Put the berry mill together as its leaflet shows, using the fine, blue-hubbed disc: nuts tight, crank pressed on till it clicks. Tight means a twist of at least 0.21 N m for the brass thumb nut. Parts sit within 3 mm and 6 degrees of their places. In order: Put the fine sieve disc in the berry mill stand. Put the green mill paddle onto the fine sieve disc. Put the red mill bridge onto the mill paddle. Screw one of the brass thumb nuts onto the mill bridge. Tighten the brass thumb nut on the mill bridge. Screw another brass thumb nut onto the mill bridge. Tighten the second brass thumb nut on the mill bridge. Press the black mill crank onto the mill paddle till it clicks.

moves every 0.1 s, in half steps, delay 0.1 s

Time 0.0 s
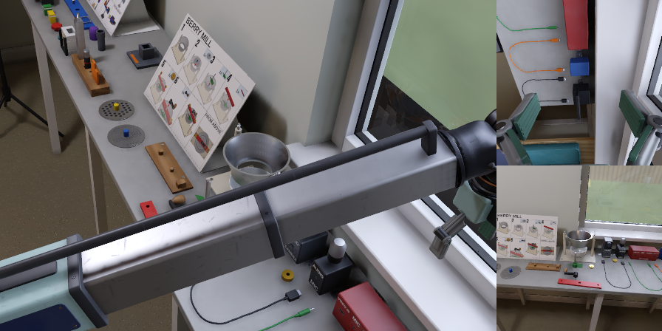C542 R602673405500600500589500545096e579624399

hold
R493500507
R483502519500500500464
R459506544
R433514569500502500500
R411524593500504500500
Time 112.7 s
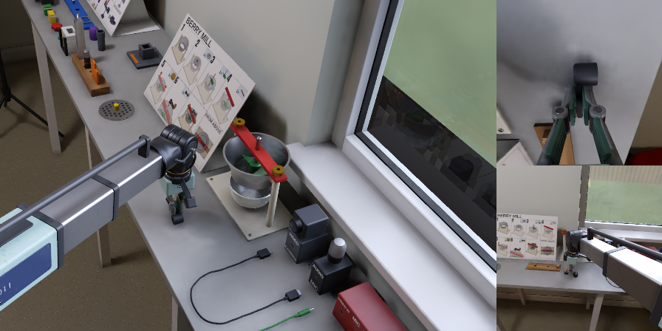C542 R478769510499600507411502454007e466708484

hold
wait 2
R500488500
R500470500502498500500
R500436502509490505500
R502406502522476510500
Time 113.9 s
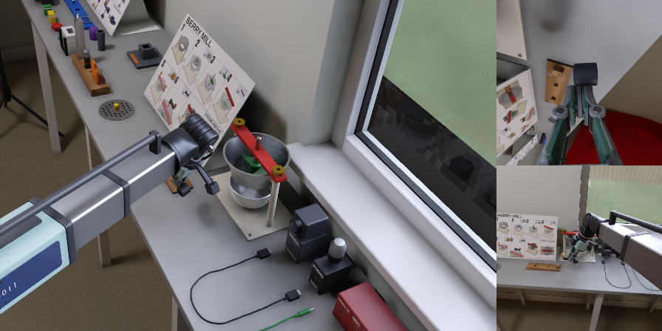C542 R481738512477584549438527426007e478690465

R568358527621456463500
R584368530619476449500
R601382531613496440500
R618404534602516431500
R628428534587530430500
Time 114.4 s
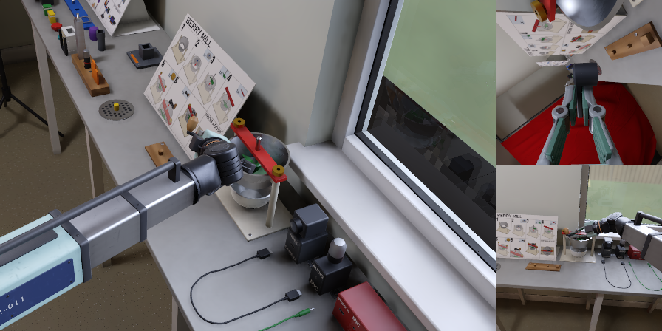C542 R497713518484532593472589465007e488693448

R628460532567538440500
R619490528547536453500
R589514521527526471500
R555526515513516483500
R528522507
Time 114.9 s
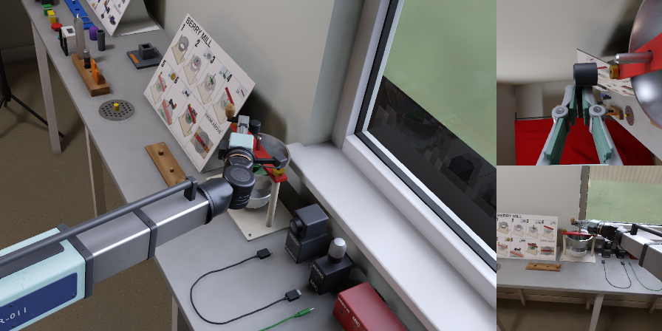C542 R518709524508501600499600499007e495706450

hold
hold
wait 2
R500502500
R500506500
R500512500
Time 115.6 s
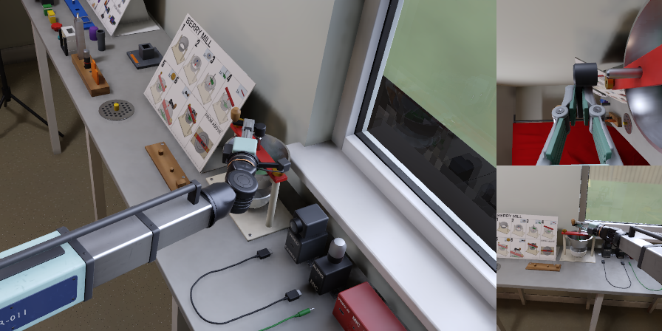C542 R519711524510500600500600500007e495708451

R500514500
R500514500
R500514500
R500516500
R500516500
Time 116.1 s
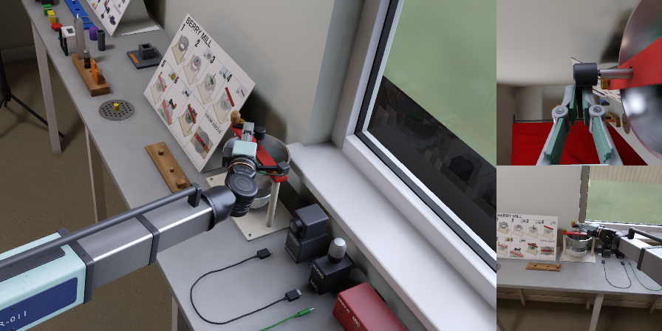C542 R519714524510500600500600500007e495710451

R500516500
R500516500
R500514500
R500514500
R500512500
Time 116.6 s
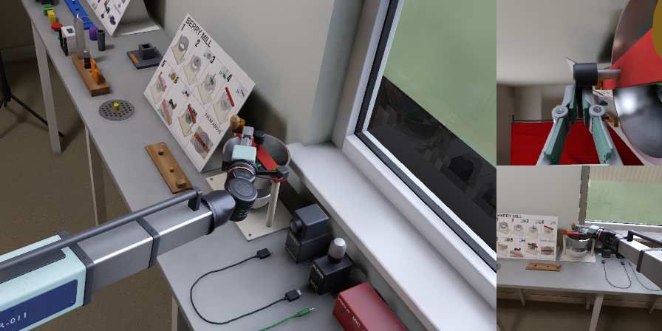C542 R519717524510500600500600500007e495713451

hold
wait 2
R500508500
R500512500
R500516500
R500520502
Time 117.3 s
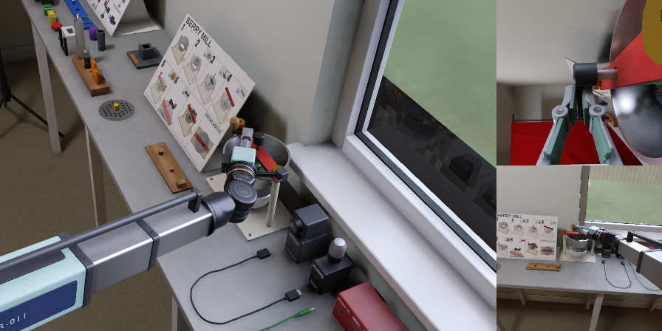C542 R519718524510499600501600501007e495714451

R502522502
R502524502
hold
hold
hold
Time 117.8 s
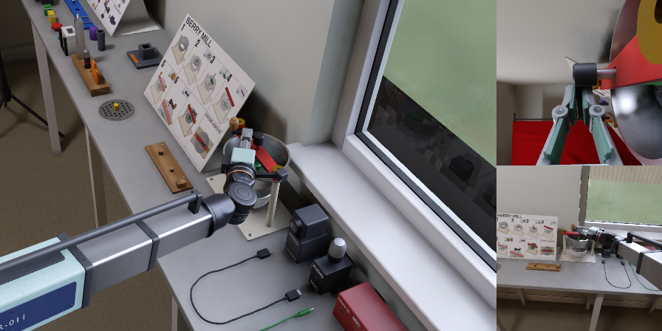C542 R519718524510498600501600502007e495715451

R502514500
R502508500
R502502500
R502496500
R502494500
R502492500
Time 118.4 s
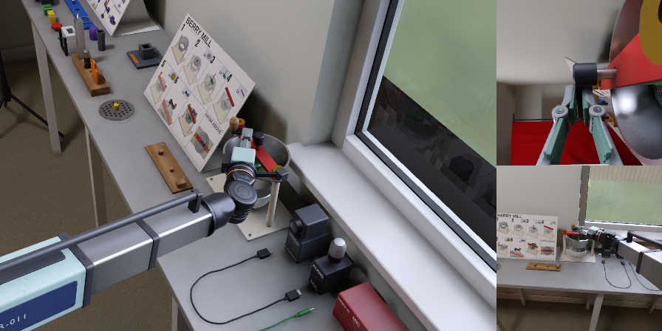C542 R519718524510500600500600500007e495713451

R500492500
hold
hold
hold
hold
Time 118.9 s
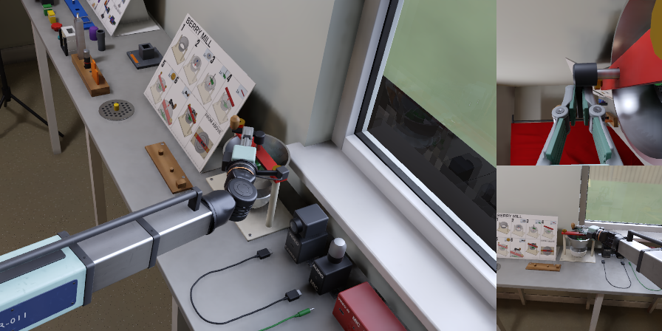C542 R519717524510500600500600500007e495713451

R500502500
R500504500
R500506500
R500506500500500500519
hold
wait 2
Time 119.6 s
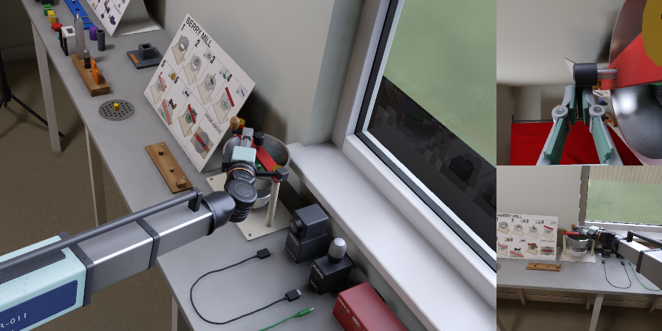C542 R519718524510500600500600500019e495713451

hold
hold
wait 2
R498500486
R497500470
R495500446
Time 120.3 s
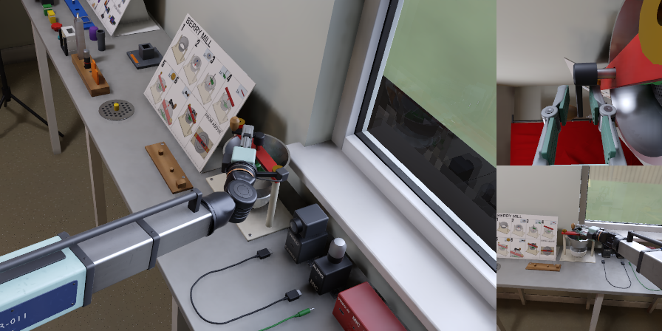C542 R519718523510500600500600500026e495713449

R494494430
R493476426
R493450428500500500540
R493426438500500500540
R495412448500500500540
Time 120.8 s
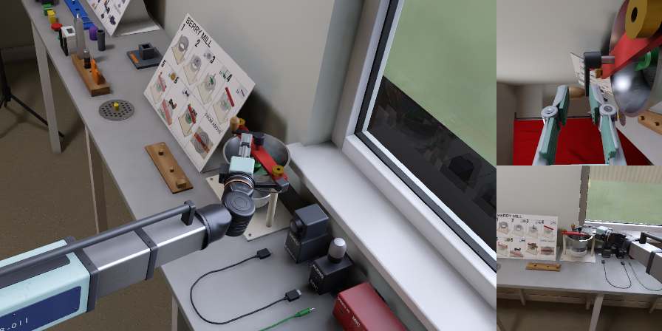C542 R518712509510500599500600500032e493708437

R495424460500500500538
R497444472
R499468484
hold
hold
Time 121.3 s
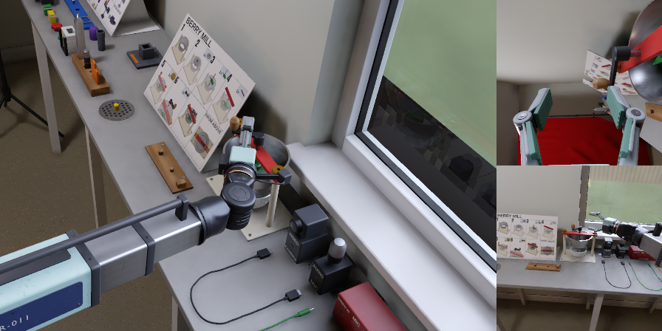C542 R517701503510500599500600500070e491698431

hold
hold
hold
hold
hold
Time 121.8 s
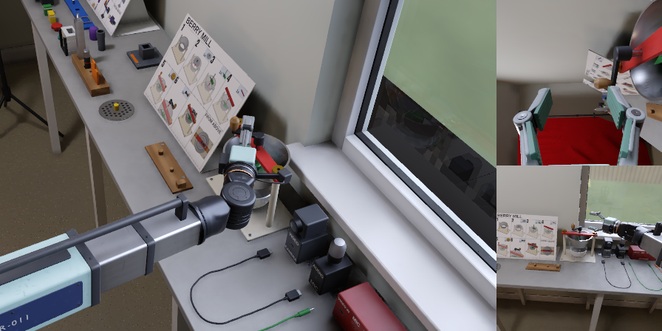C542 R517700503510500599500600500070e491698431

hold
hold
hold
hold
hold
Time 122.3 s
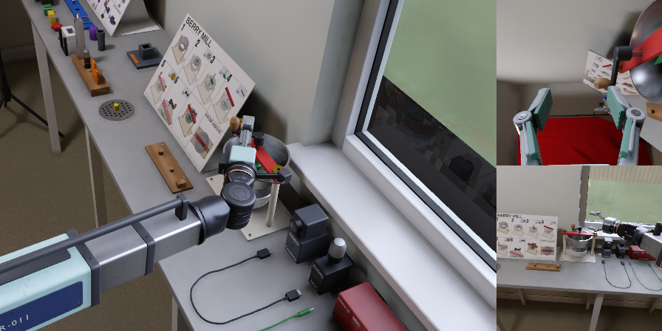C542 R517700503510500599500600500070e491698431

done
